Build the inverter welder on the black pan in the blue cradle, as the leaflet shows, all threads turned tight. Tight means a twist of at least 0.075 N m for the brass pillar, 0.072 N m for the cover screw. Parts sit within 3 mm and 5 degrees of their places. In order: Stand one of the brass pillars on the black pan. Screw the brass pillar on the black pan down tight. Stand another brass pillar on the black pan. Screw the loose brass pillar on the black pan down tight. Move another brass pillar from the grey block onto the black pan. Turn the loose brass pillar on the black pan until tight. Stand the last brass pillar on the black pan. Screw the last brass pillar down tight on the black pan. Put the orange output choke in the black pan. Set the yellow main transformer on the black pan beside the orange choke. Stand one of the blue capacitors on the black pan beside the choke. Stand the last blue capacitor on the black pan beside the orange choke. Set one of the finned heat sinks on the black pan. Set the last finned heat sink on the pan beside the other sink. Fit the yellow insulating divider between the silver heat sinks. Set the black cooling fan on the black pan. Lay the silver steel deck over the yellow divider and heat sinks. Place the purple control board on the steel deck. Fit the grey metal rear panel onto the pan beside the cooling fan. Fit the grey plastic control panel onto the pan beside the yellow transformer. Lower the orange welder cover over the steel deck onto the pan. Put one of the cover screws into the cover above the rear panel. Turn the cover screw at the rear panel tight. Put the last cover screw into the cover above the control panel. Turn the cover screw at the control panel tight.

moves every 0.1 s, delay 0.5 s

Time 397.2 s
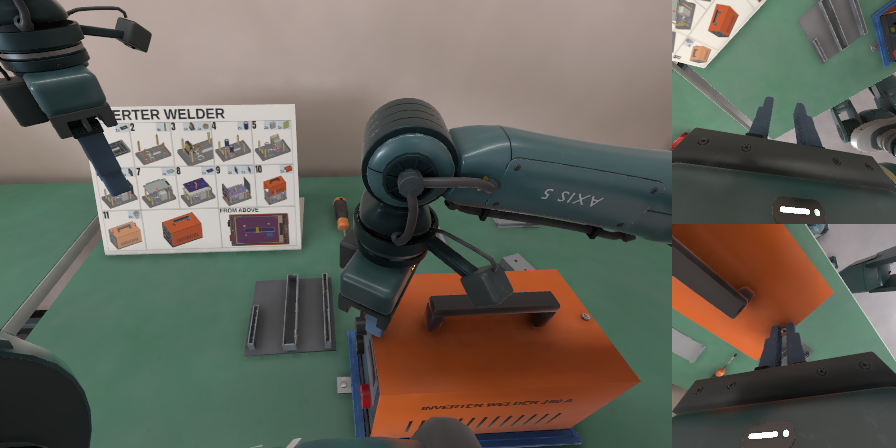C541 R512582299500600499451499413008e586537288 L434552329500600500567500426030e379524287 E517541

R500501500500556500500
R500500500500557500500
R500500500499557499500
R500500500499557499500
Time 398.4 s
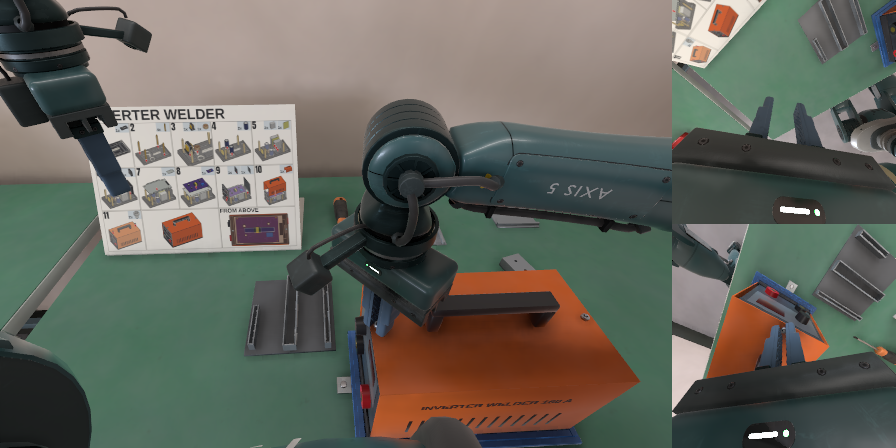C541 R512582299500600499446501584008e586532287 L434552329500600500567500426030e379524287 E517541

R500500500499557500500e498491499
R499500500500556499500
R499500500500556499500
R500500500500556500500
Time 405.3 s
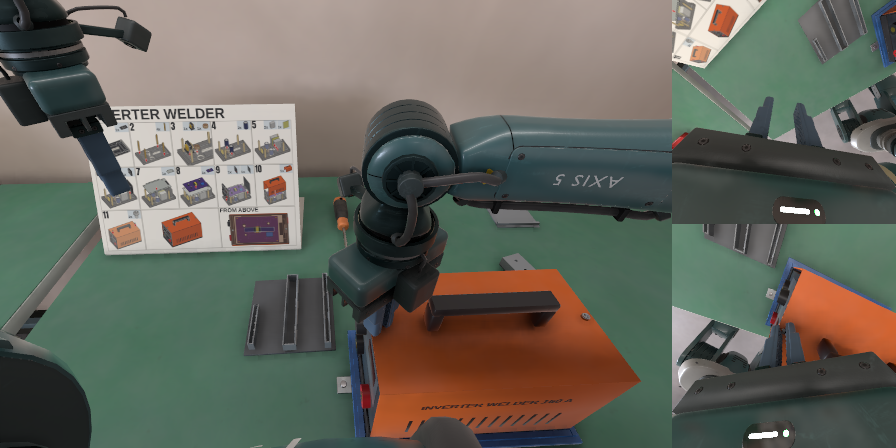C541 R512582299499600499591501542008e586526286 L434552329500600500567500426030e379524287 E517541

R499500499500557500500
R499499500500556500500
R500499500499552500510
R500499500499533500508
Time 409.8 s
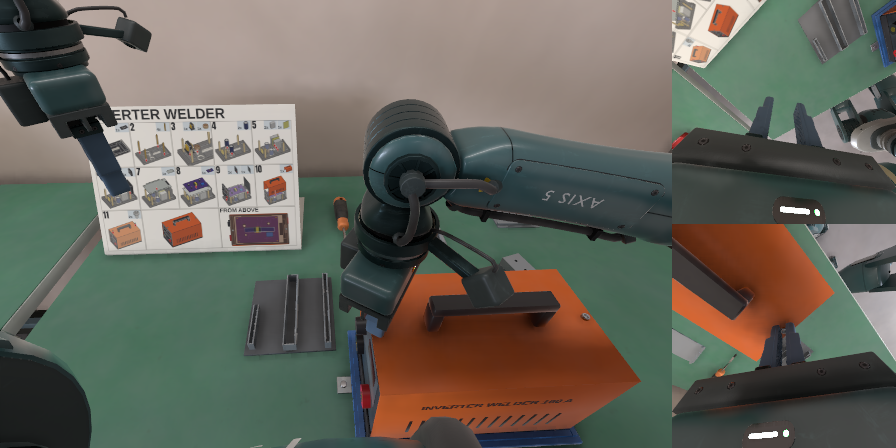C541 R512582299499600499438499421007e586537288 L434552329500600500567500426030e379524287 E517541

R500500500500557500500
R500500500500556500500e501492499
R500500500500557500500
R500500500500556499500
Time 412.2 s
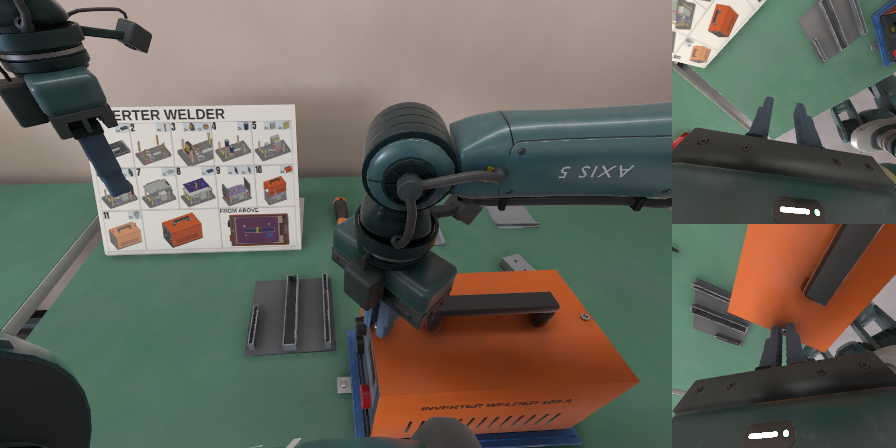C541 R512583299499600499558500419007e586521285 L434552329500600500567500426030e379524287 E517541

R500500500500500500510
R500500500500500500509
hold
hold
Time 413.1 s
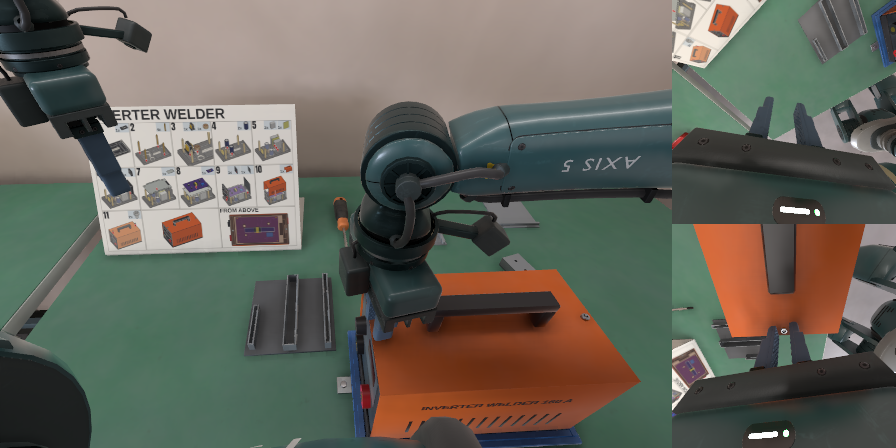C541 R512583299499600499522499403016e585517284 L434552329500600500567500426030e379524287 E517541

R500500500500451500500
R500500500500450500500
R500500500500450500500
R500500500500462500484
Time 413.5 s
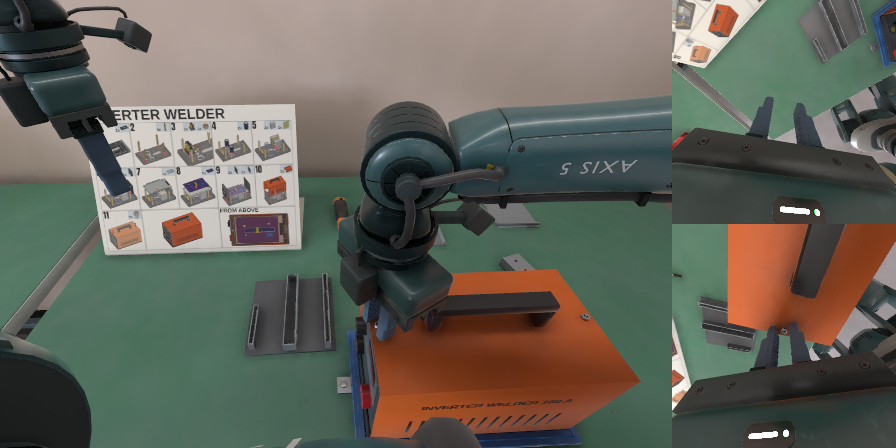C541 R512583299500600499558500419016e586519285 L434552329500600500567500426030e379524287 E517541

R500500500500482500500
hold
hold
R500500500500511500500
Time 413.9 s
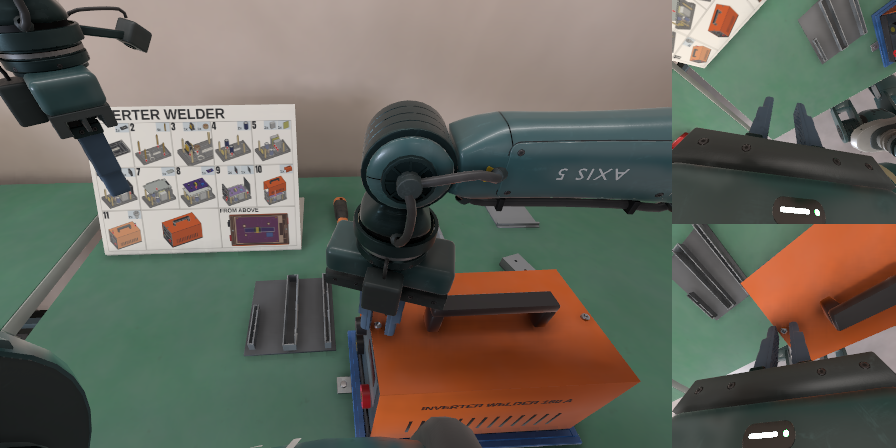C541 R512583299499600498599500489016e586525286 L435552329500600500567500426030e379524287 E517541

R500500500500531500500
R500500500500545500500
R500500500500549500500
R500500500500550499500
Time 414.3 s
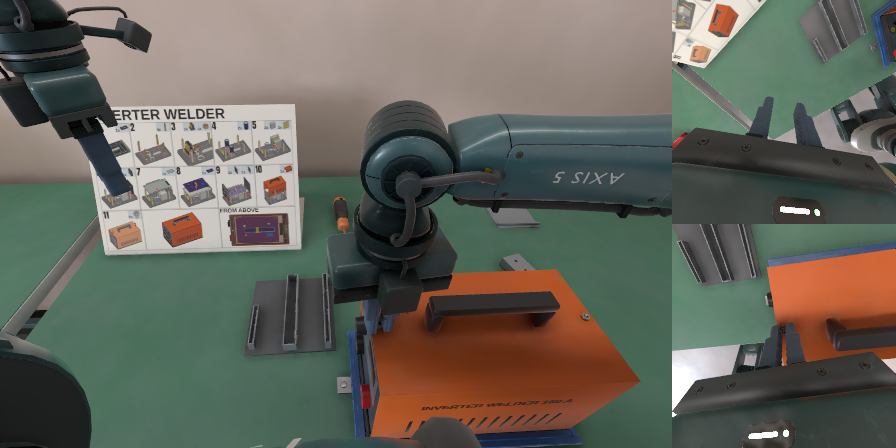C541 R512583299500600499599501515008e586525286 L435552329500600500567500426030e379524287 E517541

R500500500500550499500
R500500500500550500500
R500500500500549500500
R500500500499538500500
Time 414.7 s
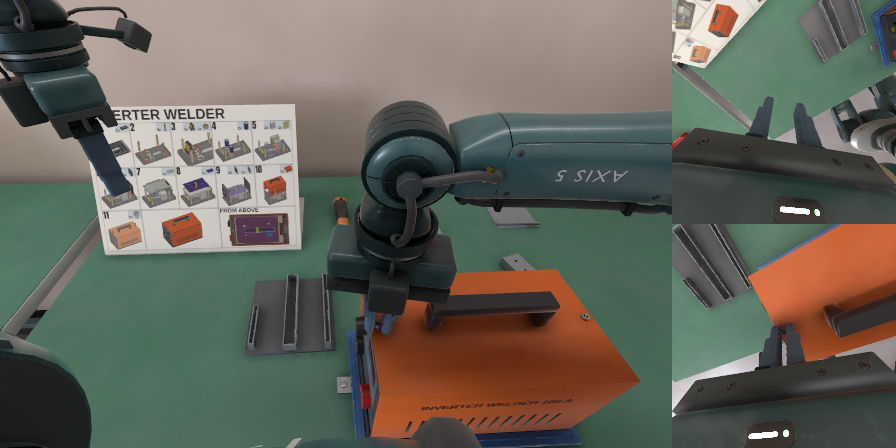C541 R512583299499600499594500467008e586523286 L434552329500600500567500426030e379524287 E517541

R500500500499519500500
hold
hold
R500500500500500500510
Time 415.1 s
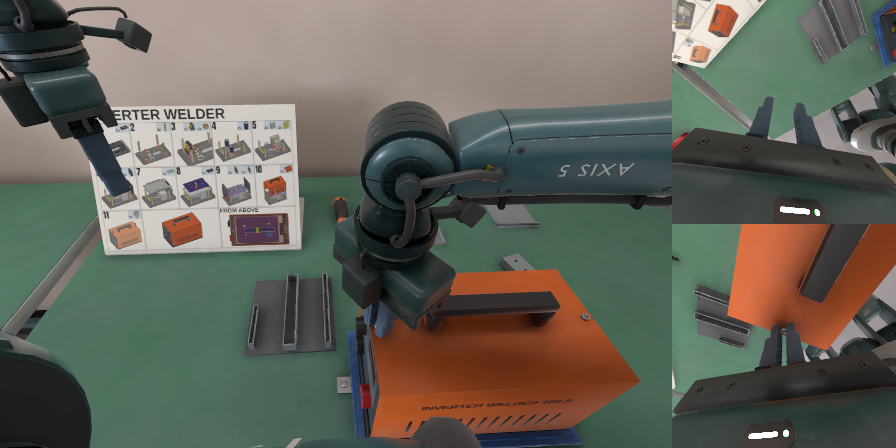C541 R512583299499600499554500416008e586520285 L434552329500600500567500426030e379524287 E517541

hold
hold
hold
R500499500
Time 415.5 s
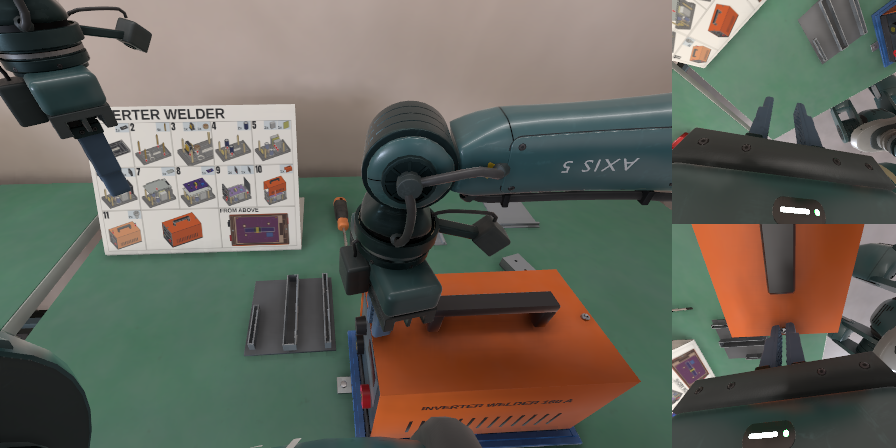C541 R512583299499600499522499402008e586518285 L434552329500600500567500426030e379524287 E517541

R500491500
R500481500500499500527
R500472500
R501465500
R501460500
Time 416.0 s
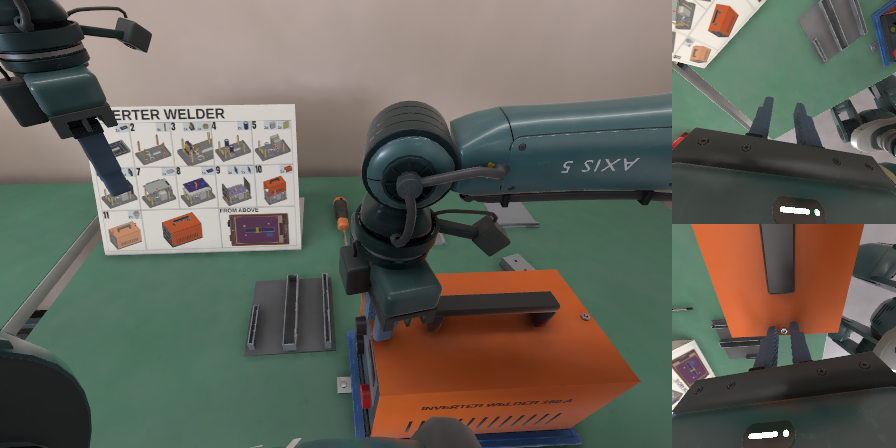C541 R512583299499600499521499402018e586518285 L434552329500600500567500426030e379524287 E517541

R500459500
R500466500
R500475500
R500487501
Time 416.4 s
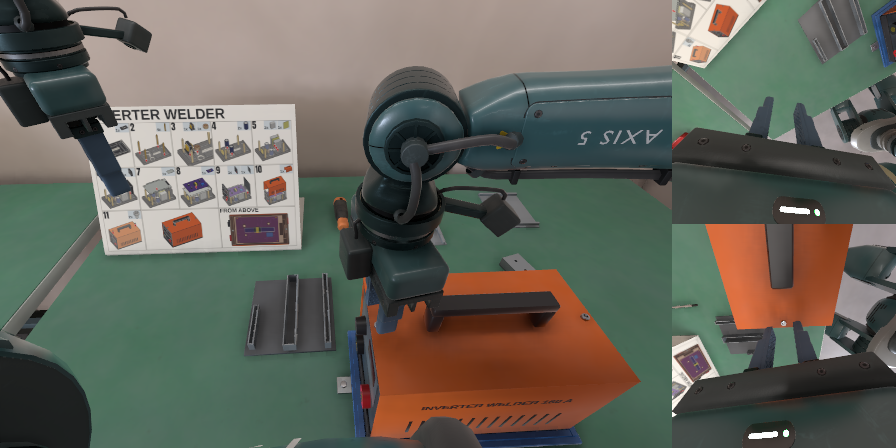C541 R512573299499600499522499403035e586513283 L434552329500600500567500426030e379524287 E517541

hold
hold
hold
hold
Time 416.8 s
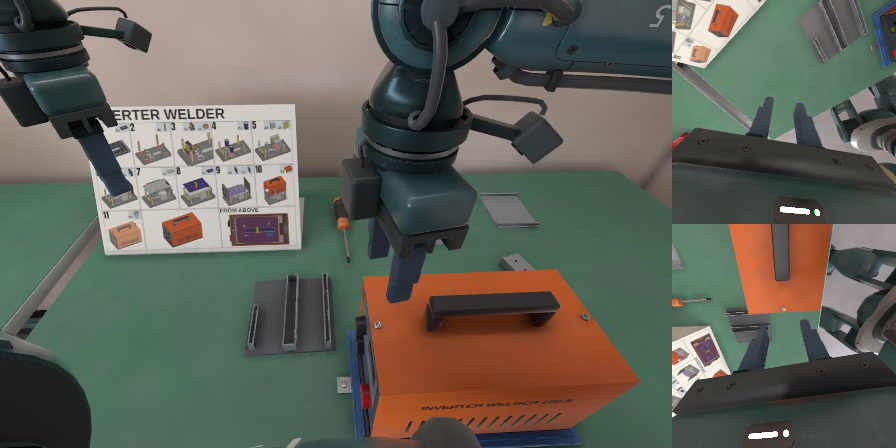C541 R512557299499600499522499403045e585506280 L435552329500600500567500426030e379524287 E517541

hold
hold
hold
hold
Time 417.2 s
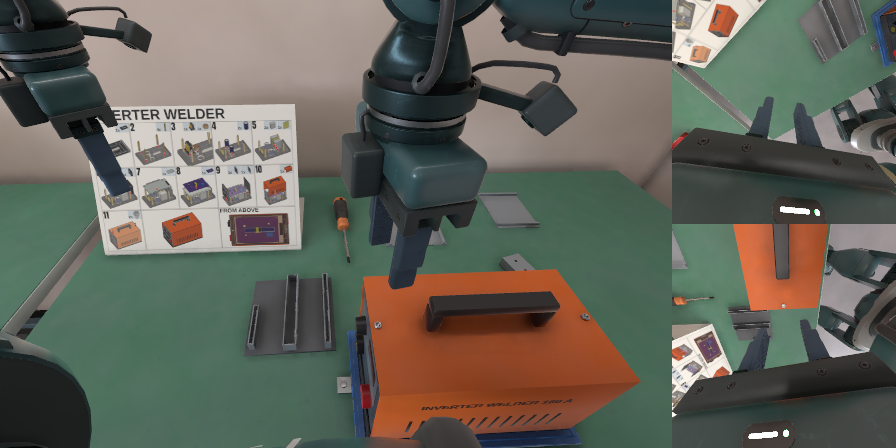C541 R512555300499600499522499403045e585506280 L434552329500600500567500426030e379524287 E517541

hold
hold
hold
hold
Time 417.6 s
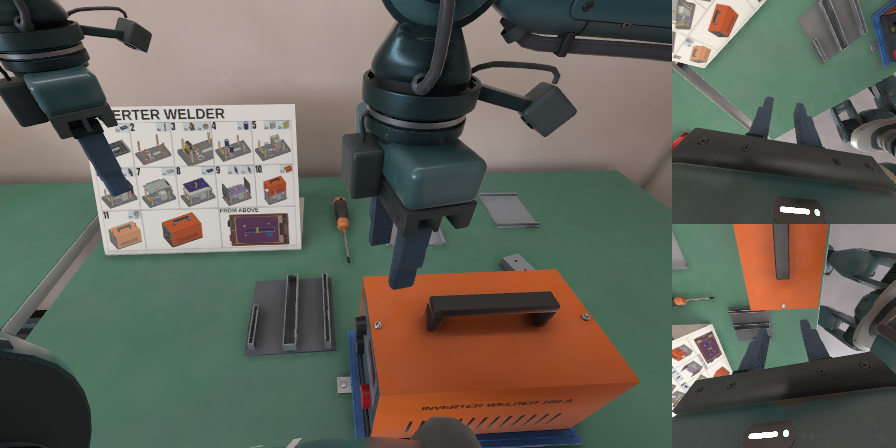C541 R512555300499600499522499403045e585506280 L434552329500600500567500426030e379524287 E517541

hold
hold
hold
hold
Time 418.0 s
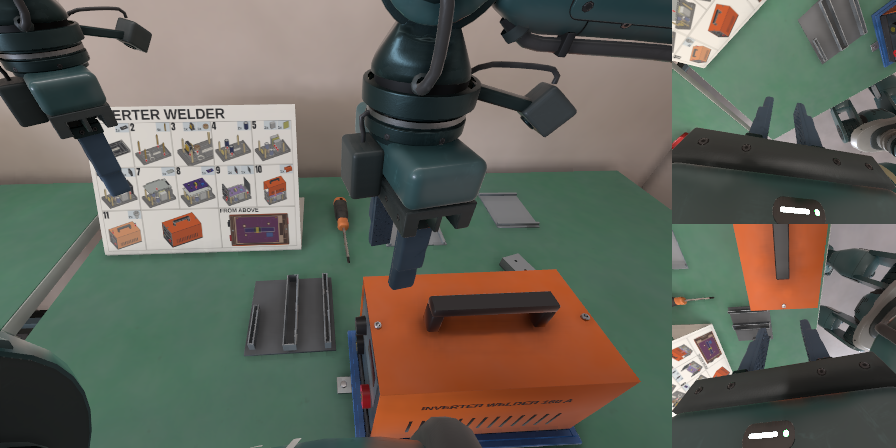C541 R512555300499600499522499403045e585506280 L434552329500600500567500426030e379524287 E517541

done
